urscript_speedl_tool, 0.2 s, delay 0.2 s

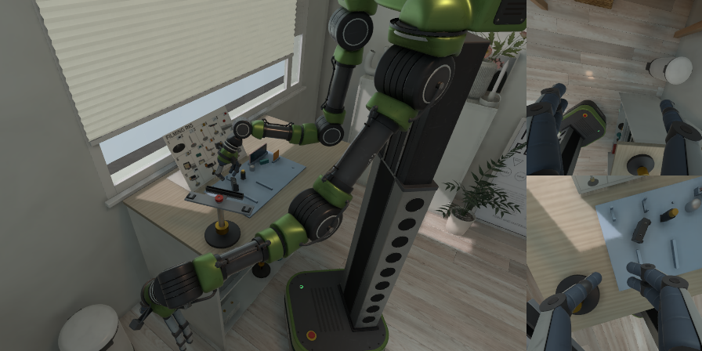R -145 814 1076, -8 98 19, 73 -8 68, 34, tips 0 -26 146, 12 25 147, -12 25 146. L -243 783 406, -9 100 -4, -84 -6 54, 126, tips 0 75 145, 12 -74 147, -12 -74 147. Base. Camera 1803, 1 60 80, 100 -1 0

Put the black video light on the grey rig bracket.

speedl(in_tool([0.091, 0.090, 0.160, -0.16, 0.15, 0.64]), a=5) # right
rq_move(185) # right
set_thumb([0.000, 0.000, 0.000]) # right
set_index([0.000, 0.000, 0.000]) # right
set_middle([0.000, 0.000, 0.000]) # right
speedl(in_tool([0.000, 0.000, 0.000, 0.00, 0.00, 0.00]), a=5) # left
rq_move(0) # left
set_thumb([0.000, 0.000, 0.000]) # left
set_index([0.000, 0.000, 0.000]) # left
set_middle([0.000, 0.000, 0.000]) # left
set_base([0.000, 0.000, 0.00])
